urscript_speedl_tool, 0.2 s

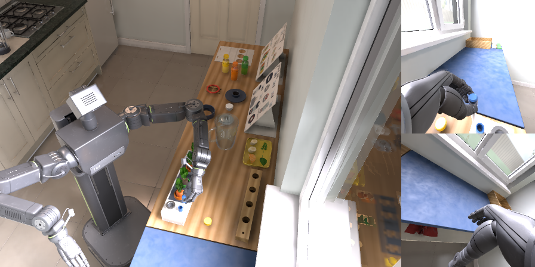R -453 1194 538, 0 100 0, 72 0 -69, 81, tips 13 -10 103, 18 89 104, 3 90 105, -11 90 102, -24 88 86. L -74 1265 841, -59 77 -25, -39 0 92, 11, tips 13 -27 105, 20 -51 106, 4 -50 105, -9 -35 47, -18 -35 43. Base. Camera 2306, 0 71 70, 100 0 0

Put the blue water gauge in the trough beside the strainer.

speedl(in_tool([0.000, 0.000, 0.000, 0.00, 0.00, 0.00]), a=5) # right
rq_move(0) # right
set_thumb([0.000, 0.000, 0.000]) # right
set_index([0.000, 0.000, 0.000]) # right
set_middle([0.000, 0.000, 0.000]) # right
set_ring([0.000, 0.000, 0.000]) # right
set_little([0.000, 0.000, 0.000]) # right
speedl(in_tool([0.034, 0.034, 0.025, -0.14, -0.03, 0.18]), a=5) # left
rq_move(255) # left
set_thumb([0.000, 0.000, 0.000]) # left
set_index([0.000, 0.000, 0.000]) # left
set_middle([0.000, 0.000, 0.000]) # left
set_ring([0.000, 0.000, 0.000]) # left
set_little([0.000, 0.000, 0.000]) # left
set_base([0.000, 0.000, 0.00])
